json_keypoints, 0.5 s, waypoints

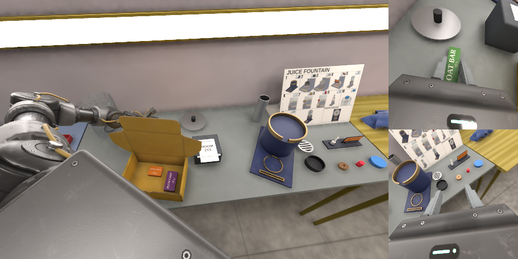R 554 -358 244, 80 17 -58, 21 -98 0, 54. L 503 436 19, 57 -59 -57, -72 -69 0, 30. Base. Camera 116 42 663, 55 35 -76, 54 -84 0
{"right": {"points": [457.8, -378.4, 312.8, 545.7, -321.4, 243.6, 561.3, -393.9, 243.5]}, "left": {"points": [434.2, 506.4, 87.3, 484.5, 418.3, 18.6, 520.6, 453.1, 18.6]}, "base": [0.0, 0.0, 0.000]}

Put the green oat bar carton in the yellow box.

{"left": {"points": [432.8, 510.2, 170.6, 487.6, 428.0, 98.2, 520.0, 464.9, 97.5]}, "base": [-0.2, 0.0, 0.000]}
